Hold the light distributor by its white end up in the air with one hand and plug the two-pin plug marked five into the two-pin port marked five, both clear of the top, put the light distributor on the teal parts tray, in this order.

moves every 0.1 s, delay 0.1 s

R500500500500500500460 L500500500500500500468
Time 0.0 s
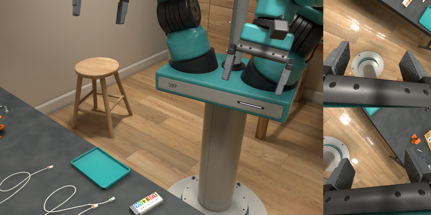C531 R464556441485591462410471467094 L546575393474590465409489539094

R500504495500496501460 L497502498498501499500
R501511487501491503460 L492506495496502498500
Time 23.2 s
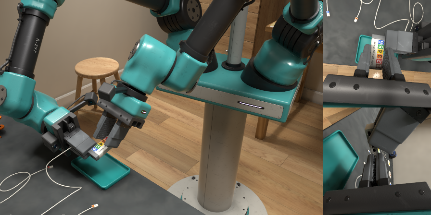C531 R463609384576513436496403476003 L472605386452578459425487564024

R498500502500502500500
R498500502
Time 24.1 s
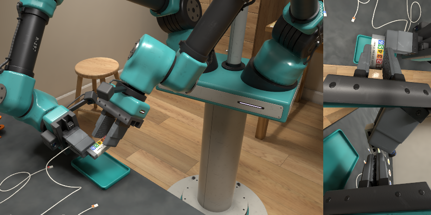C531 R462609385575513435496403476012 L471605387451577460426486565024

hold
R497499503
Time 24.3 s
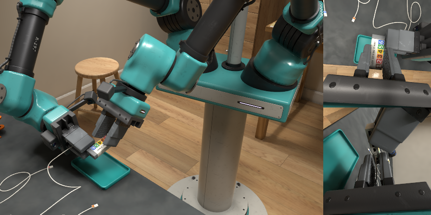C531 R462609385575513435496403476013 L471605387451577460425486565024

R491498508
R484496515
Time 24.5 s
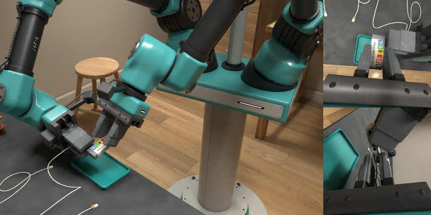C531 R461608387575513435496403476013 L471605387451577460426486565024

R478495523
R475492530500500500517 L500503501499500500500
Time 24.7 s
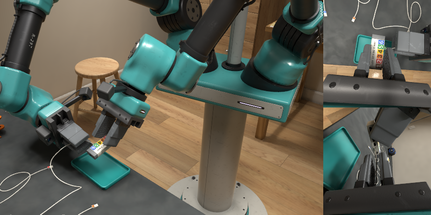C531 R456607392575513435496403476013 L471605387451577460426486565024

R477489535 L499508502496500500500
R480485536 L497513504493500501500
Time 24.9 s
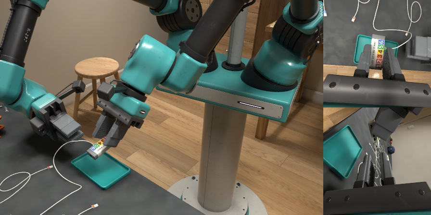C531 R452605397575513435496403476019 L471606387451577459425487565024

R486483532 L496516505490501502500
R492483526 L496520506489501502500
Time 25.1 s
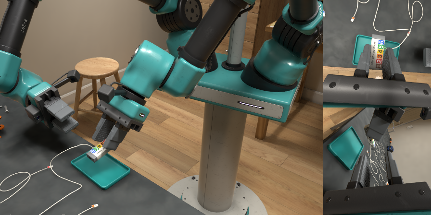C531 R448602405575513435496403476030 L470609388450574454426491566024

R496485517 L497520505489501502500
R498490510 L498519504491501501500
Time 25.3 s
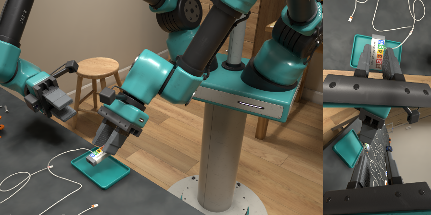C531 R447598411575513435496403476030 L469614390448568447427497568024

R499495505 L499516503494500501500
R499498501 L499511501497500501500
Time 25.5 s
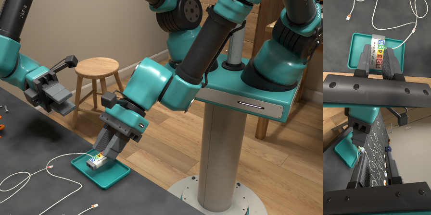C531 R446596412575513435496403476030 L469618390448565444427499568024

L500506500
R500500500 L500502499
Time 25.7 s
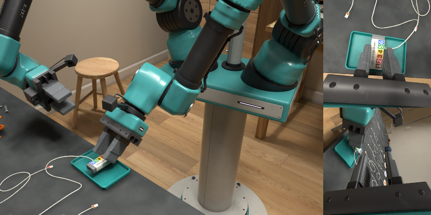C531 R446596412575513435496403476030 L469619391447564444427500568024

hold
L500500500
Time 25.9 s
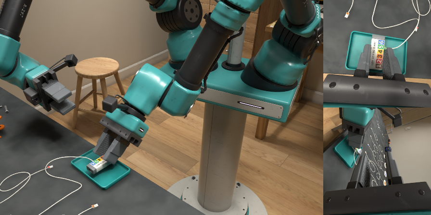C531 R446596412575513435496403476030 L469620390447564444427500568024

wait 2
L500501500499500500500
L500503500
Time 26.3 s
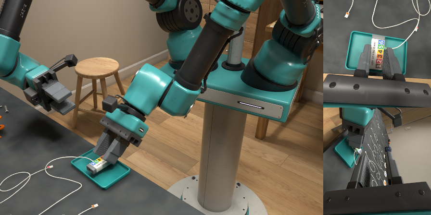C531 R446596412575513435496403476030 L469619390447564444427500568024

L500505500
L500506500
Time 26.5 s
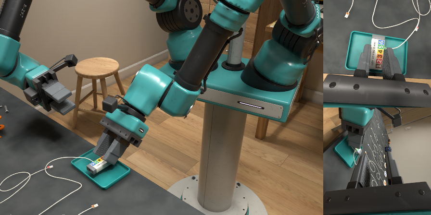C531 R446596412575513435496403476030 L469620390447563443427500568024

L500506501
L500505501
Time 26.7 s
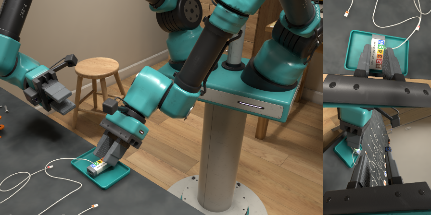C531 R446596412575513435496403476030 L469621390447563443427500568024

L500504500
L500504499
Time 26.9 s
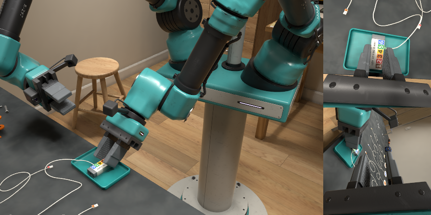C531 R446596412575513435496403476030 L469623391447563443427500568024

L500500500
hold
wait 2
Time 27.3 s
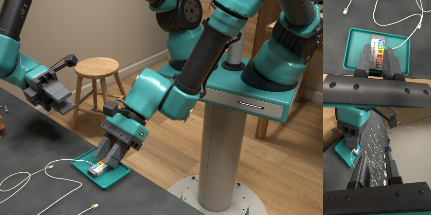C531 R446596412575513435496403476030 L469623391447564443427500568024

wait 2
L500500500500500500511
hold
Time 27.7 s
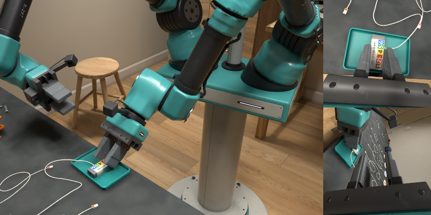C531 R446596412575513435496403476030 L469623391447564443427500568024

hold
hold
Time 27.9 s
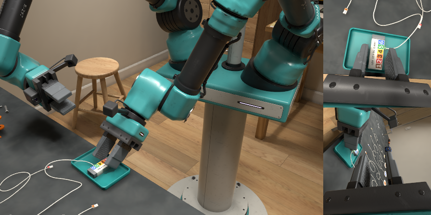C531 R446596412575513435496403476030 L469623391447564443427500568035

L500498500
L500491500
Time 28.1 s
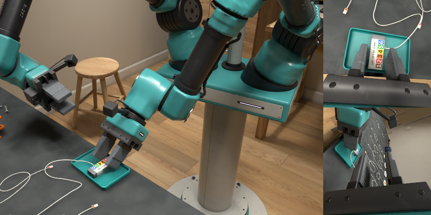C531 R446596412575513435496403476030 L469623391447564443427500568035

L503481503
L509469508
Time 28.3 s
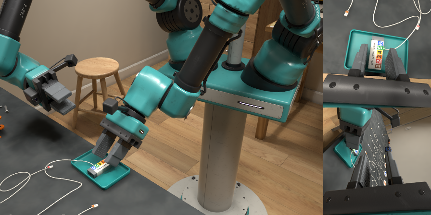C531 R446596412575513435496403476030 L469620391447563443427500568035

L515460513500500500525
L521460519
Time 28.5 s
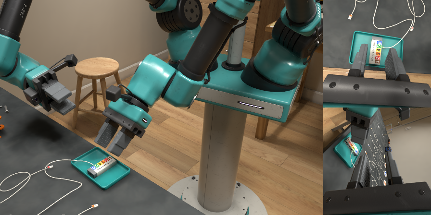C531 R446596412575513435496403476030 L473610394447563443427500568039

L522466520
L518475516
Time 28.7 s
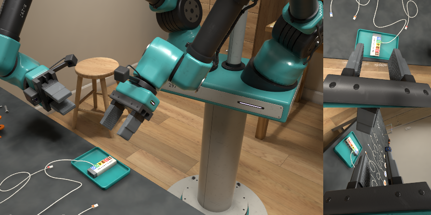C531 R446596412575513435496403476030 L478602399447563443427500568057

L511485511
L505494505
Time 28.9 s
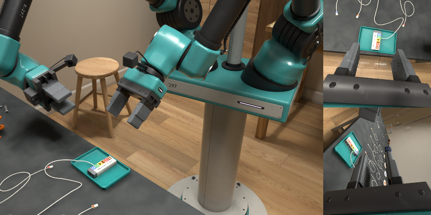C531 R446596412575513435496403476030 L480598401447563444427500568060

hold
L500500499
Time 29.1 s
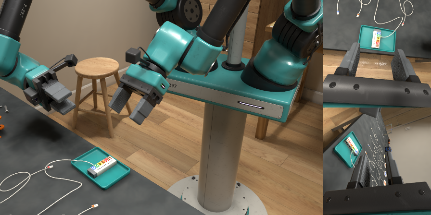C531 R446596412575513435496403476030 L481598402447563444427500568060

hold
hold
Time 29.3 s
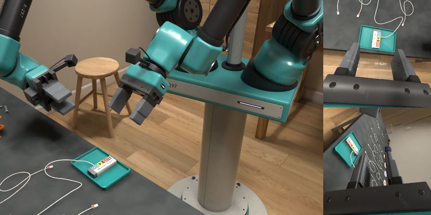C531 R446596412575513435496403476030 L481598401447564444427500568060

hold
hold
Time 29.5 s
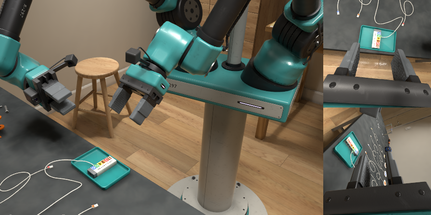C531 R446596412575513435496403476030 L481598401447564444427500568060

hold
hold
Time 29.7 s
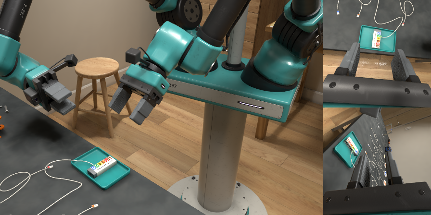C531 R446596412575513435496403476030 L481598401447563443427500568060

done
